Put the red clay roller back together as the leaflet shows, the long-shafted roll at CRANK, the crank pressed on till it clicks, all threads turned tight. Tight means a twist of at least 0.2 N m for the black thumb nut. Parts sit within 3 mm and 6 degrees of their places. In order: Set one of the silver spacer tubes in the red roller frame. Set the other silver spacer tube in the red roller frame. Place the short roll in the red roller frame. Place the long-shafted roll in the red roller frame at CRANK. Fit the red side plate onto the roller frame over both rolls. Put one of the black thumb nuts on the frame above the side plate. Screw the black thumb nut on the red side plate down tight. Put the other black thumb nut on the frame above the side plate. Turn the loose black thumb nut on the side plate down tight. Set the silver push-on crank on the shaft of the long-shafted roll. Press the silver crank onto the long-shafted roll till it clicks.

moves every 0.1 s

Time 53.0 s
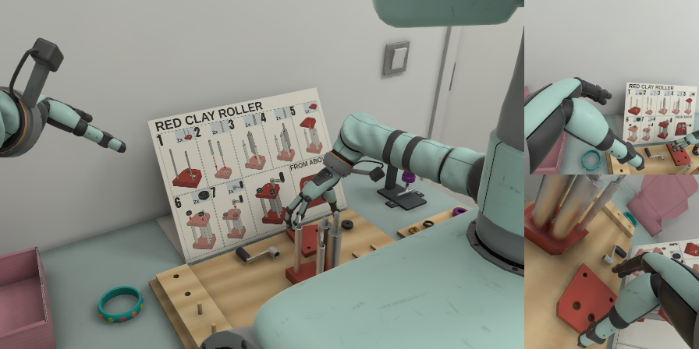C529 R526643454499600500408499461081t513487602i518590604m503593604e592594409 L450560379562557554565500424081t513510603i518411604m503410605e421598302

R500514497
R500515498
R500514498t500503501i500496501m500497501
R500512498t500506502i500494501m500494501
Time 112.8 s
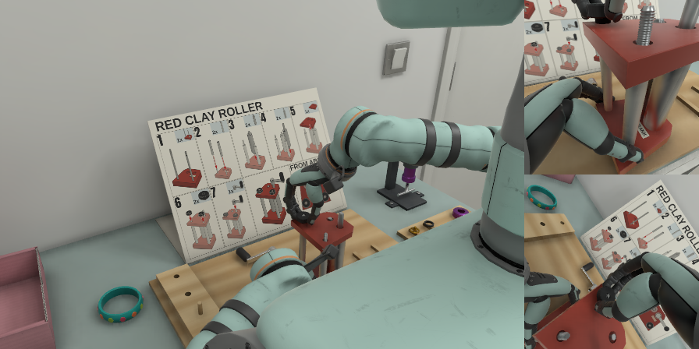C529 R517618423500600499433501574019t512524604i518555605m503556605e608583410 L521649418559574534552498414076t515506604i519418607m505416607e466623321

R499499500501555500500t502507498i499495499m500496499
R499499499501554499500t500502500i500498500m500499500
R499498499501546499500t500499500i500501500m500501500
R500498499501508499500t500498500i500501500m500502500
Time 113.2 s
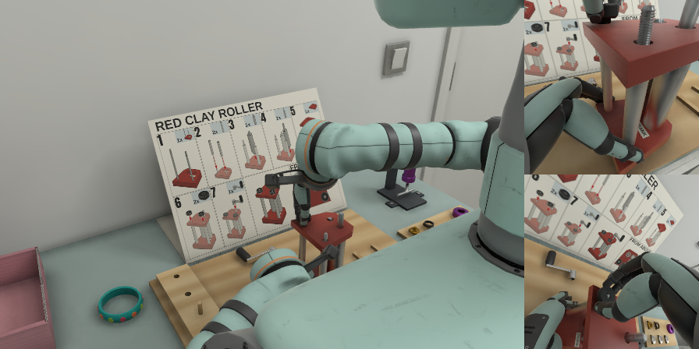C529 R516618423499600500494500600022t512523604i518556605m503557605e591581415 L521649418559573534551498414076t515506604i519418607m505416607e466623321

R501499499500467498500t500498500i500502500m500502500
R502499499499450499500t500497500i500503500m500502500
R501499499500446500500t500496500i500504500m500504500
R500499499500445500500m500503500
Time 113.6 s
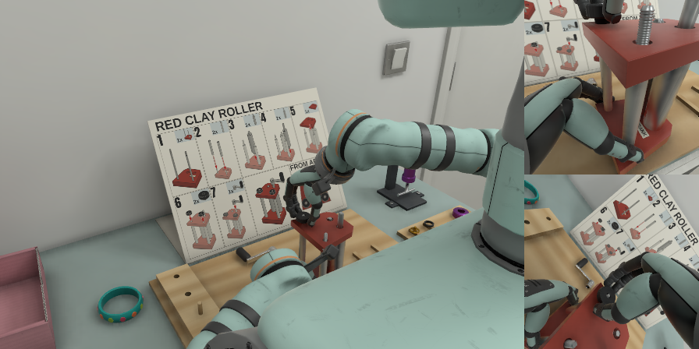C529 R517619423501600500428501570028t512519604i518560605m503561605e605585411 L521649418559574534552498414076t515506604i519418607m505416607e466623321

R500499500500445500500
R500498500500446501500e511500495
R500498500499446501500t500503500i500497500m501497500
R500499500499446501500t500505500i500494500m501495500
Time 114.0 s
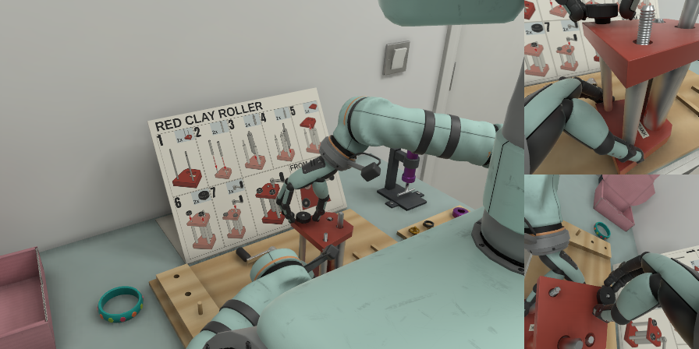C529 R517618423501600501400501494028t512519604i518559605m503560605e610584409 L521649418559574534552498414076t515506604i519418607m505416607e466623321

R499498500499453501500m500495500
R499498499499491501500t500504500i500494500m500495500
R499498499499532500500t500499500i500494500m500495500e513498496
R500498498500550499500i500499500m500495500
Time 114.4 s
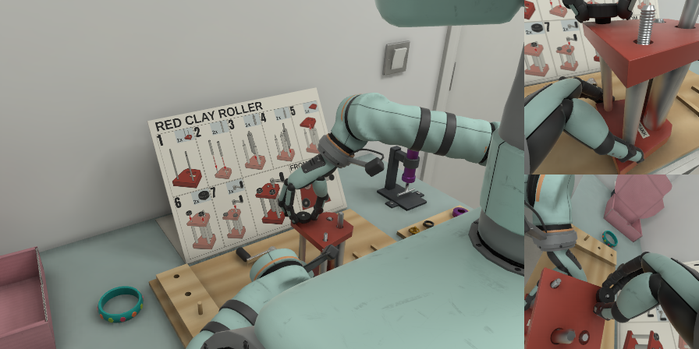C529 R517618423501600500400501500021t512521604i518554606m503555606e609583410 L521649418559573534551498414076t515506604i519418607m505416607e466623321

R500499499500554500500t501502499i500497499m500499499e507498498
R499499500501554500500t501507499i499495498m500497498
R499499500501554500500t501511498i499492498m500496498
R500499500501554500500i499492498m500495498 Lt492454495m500517499
